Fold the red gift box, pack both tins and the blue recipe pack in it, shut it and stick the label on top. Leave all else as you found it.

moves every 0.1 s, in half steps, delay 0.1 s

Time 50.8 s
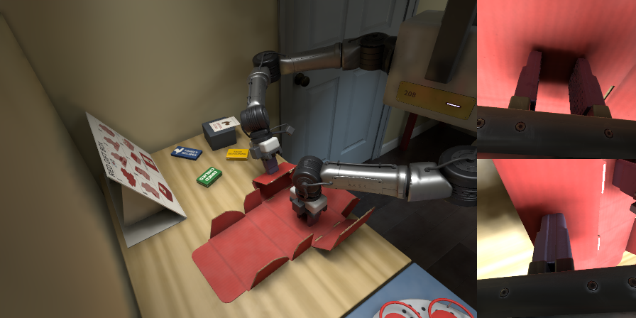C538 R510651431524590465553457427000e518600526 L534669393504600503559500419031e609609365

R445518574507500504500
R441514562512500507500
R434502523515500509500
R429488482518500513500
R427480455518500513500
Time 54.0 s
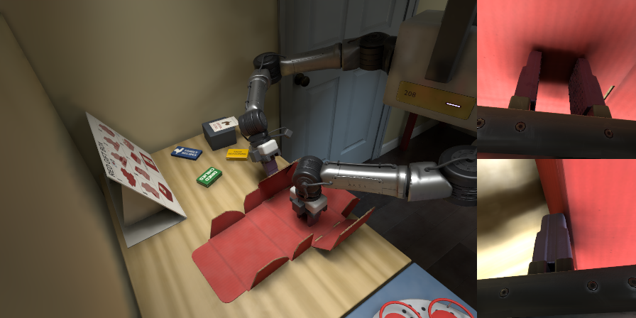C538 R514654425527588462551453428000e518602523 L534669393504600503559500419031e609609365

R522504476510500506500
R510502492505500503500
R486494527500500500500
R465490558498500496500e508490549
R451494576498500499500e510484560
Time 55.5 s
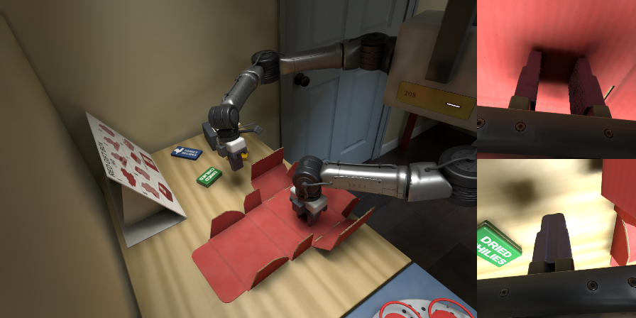C538 R483649434513598483557479420000e516596514 L534669393504600503559500419031e609609366

hold
R504502500
hold
R500502477502500504532
R496502434506500509500
R494500398511500513500
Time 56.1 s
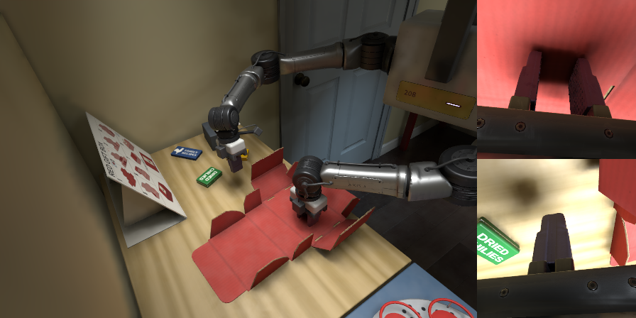C538 R482649425508599486558484420000e515596508 L534669393504600503559500419031e609609365

R492500390511502516500
R491502392511502516500
R491504392511500516500
R493526407509500512500e535504378
R493564435506500509500e536526398
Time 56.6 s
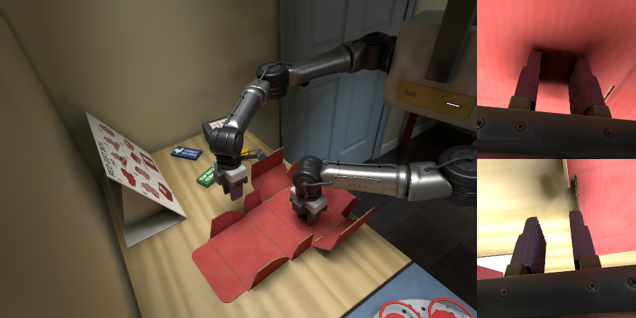C538 R480651399497600494558497419032e520596474 L534669393504600503559500419031e609609366

R493586465e534542429
R502584482
R504558493
hold
R502508504
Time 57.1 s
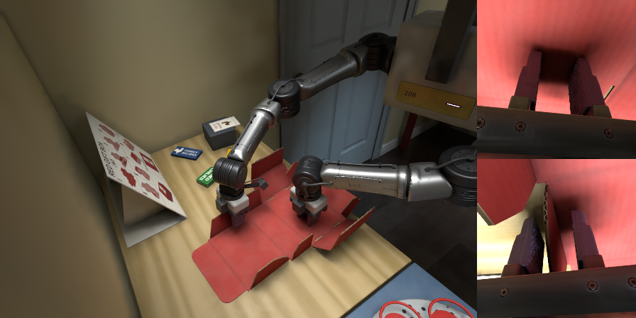C538 R479667394495600496558500419032e526604462 L534669393504600503559500419031e609609365

hold
hold
R503502502500500500468
hold
hold
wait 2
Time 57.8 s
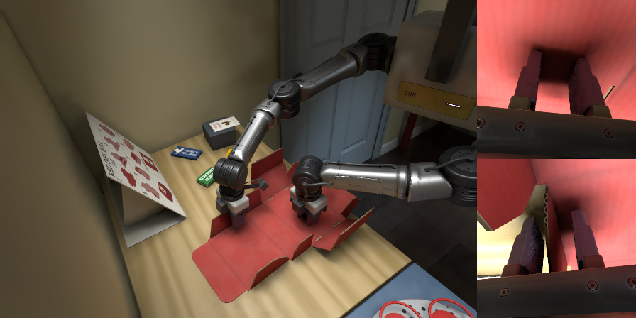C538 R479667394494600496558500419022e526604463 L534669393504600503559500419031e609609365

hold
hold
hold
hold
hold
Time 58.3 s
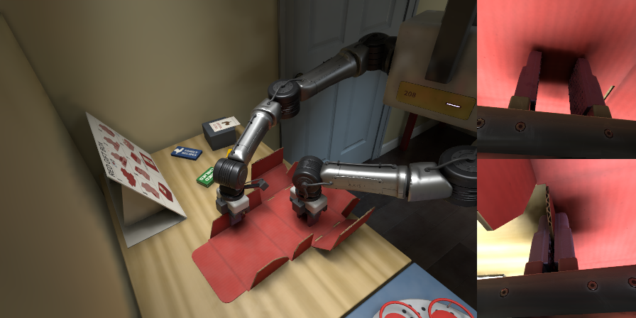C538 R479667394494600496558500419002e526604463 L534669393504600503559500419031e609609365

R503496502
R504484505
R506470506
R511462509
R518456513
R526452518
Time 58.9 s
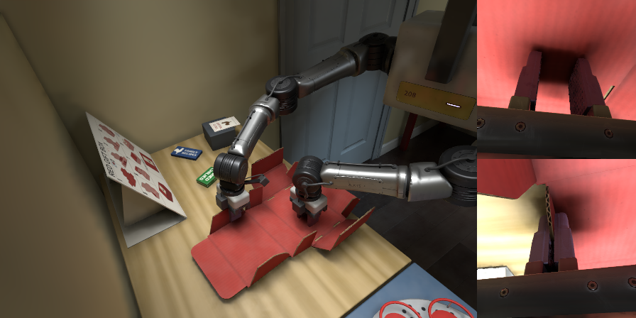C538 R480661394493600495558500419002e523600468 L534669393504600503558500419031e609609365

R533456523
R538464526508498491500
R541474529511498486500e492478521
R543484529513498482500e494484513
R542494528515498479500e498492503
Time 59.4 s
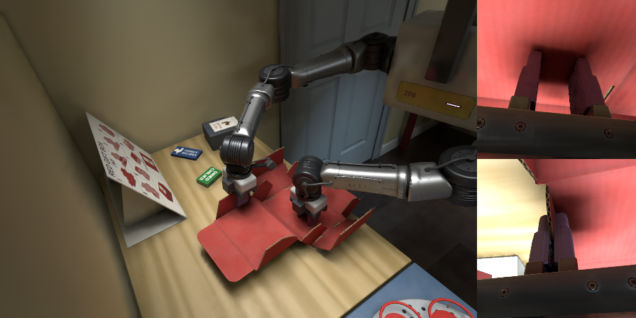C538 R487651400496600498558500418002e519594477 L534669393504600503558500419031e609609366

R538504526518498474500
R531512522519498472500
R523516516520498470500
R516516512517498475500
R510512506511498486500
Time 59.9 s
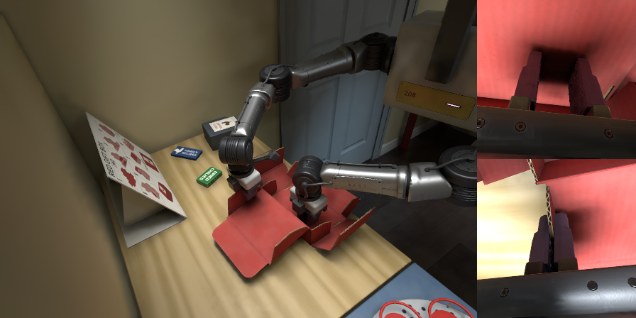C538 R493652404517598512558500418002e521597471 L534669393504600503558500419031e609609365

R507504504498498503500
R507496504484498523500
R506490506474498535500
R509488508471498541500
R511490509471498541500e483482578
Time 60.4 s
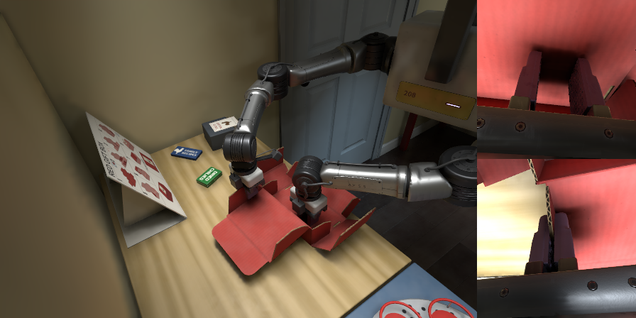C538 R494649404496600497558500418002e517594484 L534669393504600503558500419031e609609365

R513492510472498539500e488484570
R513498510472498539500
R514502511472498542500
R514508511475498537500 L506506501
R514514508482498526500 L500468500e495476501
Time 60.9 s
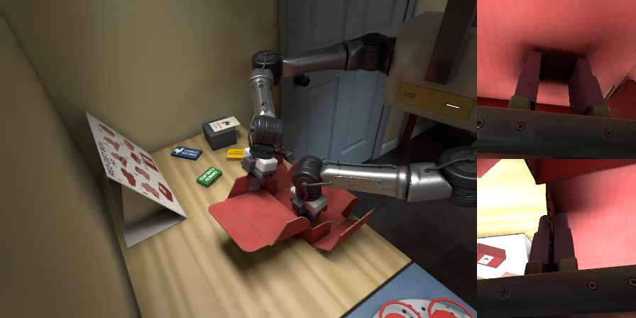C538 R495644406464589474558500418002e515592500 L534669393504600503558500419031e609609365

R510520506492498514500 L505430503499498502500e503452483
R507524504497498505500 L522410506492500514500
L541418509485500521500
L550422514483500525500
R507526504503500499500 L555434513479500527500
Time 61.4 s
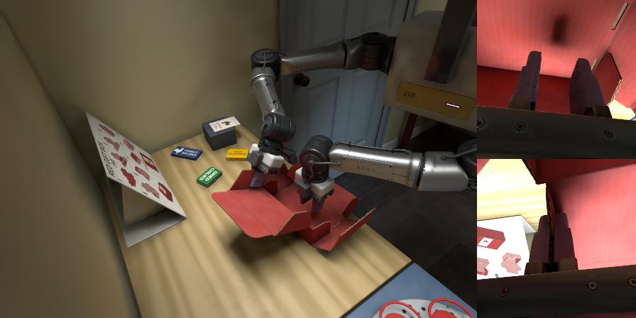C538 R496643406456583467558499419002e515592502 L539651394493600496558500419032e615596355

L567456506477500530500
L581484502475500534500
L587506499475500537500
L588518498475500537500
L589522496474500535500e536504472
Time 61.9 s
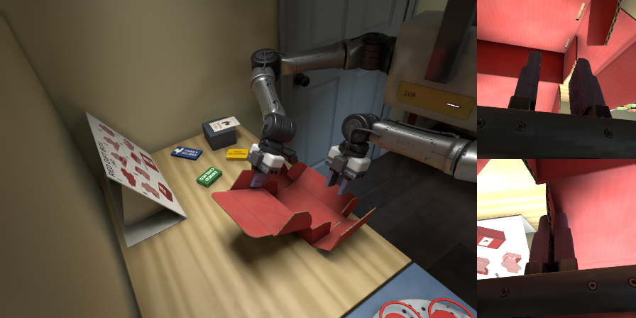C538 R496643406455583467558499419002e515592502 L558644395463589474558500419032e627591343

L571518499481500528500e521502485
Re499506497 L537510501492500514500e510504495
L511504502
hold
hold
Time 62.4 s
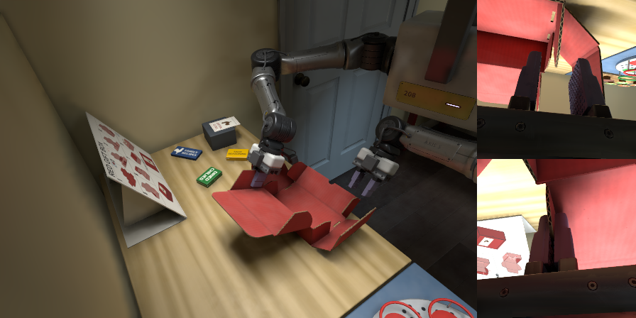C538 R496643406455583467558499419002e515591502 L569646394449579464558501419032e630592341

hold
hold
L509502501498500499500
hold
hold
hold
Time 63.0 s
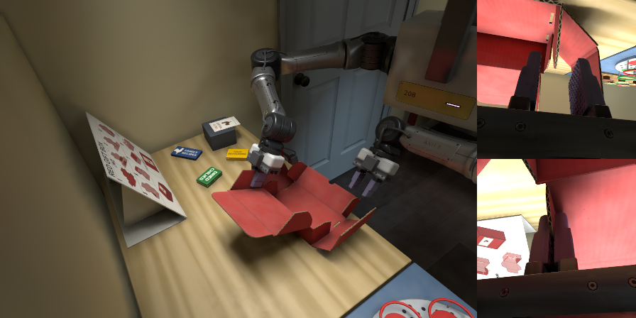C538 R496643406455583467558499419002e515591502 L569646394450579464558500419032e630592341

L486532489
L468560476
L460574469
L462568470e500536504
L471546478e498518503
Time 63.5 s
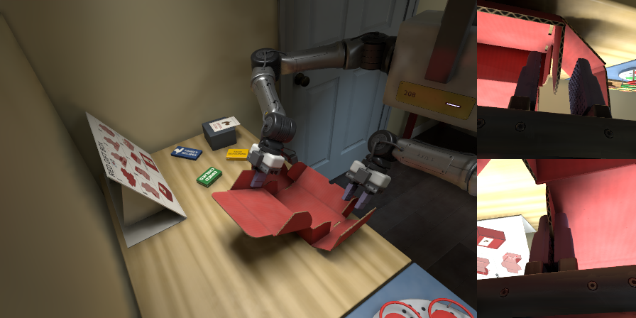C538 R496643406455583467558499419002e515591502 L562658389450579464559500419032e630600341

L480518483e499506502
L478500482e496494502
L473496479
L469496478
L467500482
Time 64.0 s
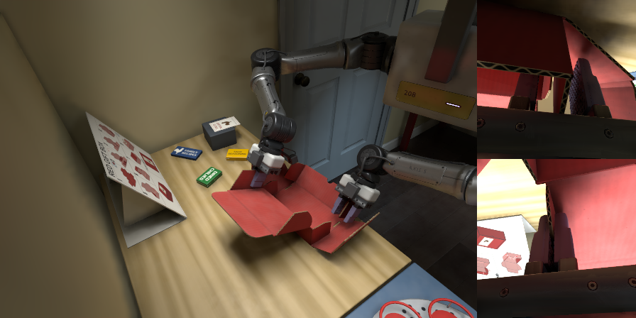C538 R496643406455583467558499419002e515591502 L554660384450579464558500419032e629599342

L467506482
L467512482
L469516481
L474518484e490504508
L489518491
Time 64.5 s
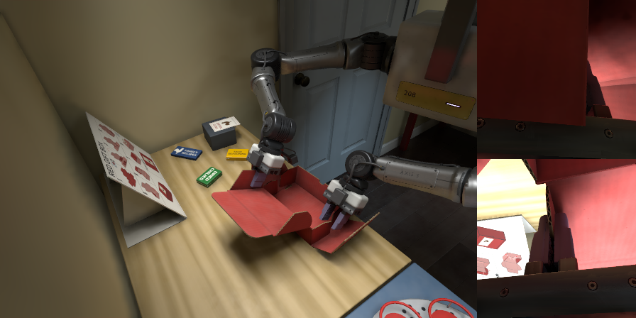C538 R496643406455583467558499419002e515591502 L545660378450579464558500419032e627599344

L501516498
L506516501
hold
hold
L506514501499500502468
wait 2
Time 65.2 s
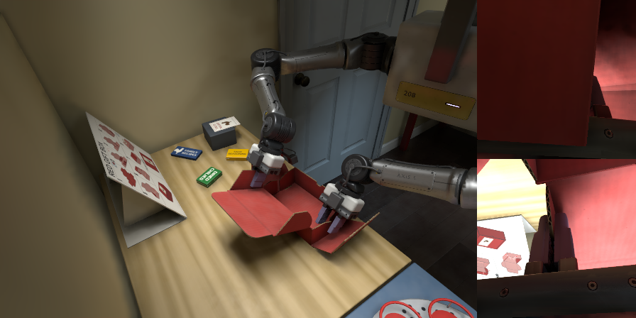C538 R496643406455583467558499419002e515591502 L543661378450579465558501419032e627599344

hold
hold
hold
hold
hold
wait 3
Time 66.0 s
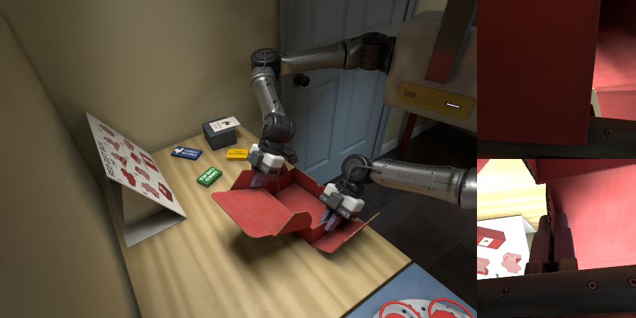C538 R496643406455583467558499419002e515591502 L544661377450580465558501419003e627599344

hold
hold
hold
R509518505498500508500
R513504510486500522500
R514498511483500525500
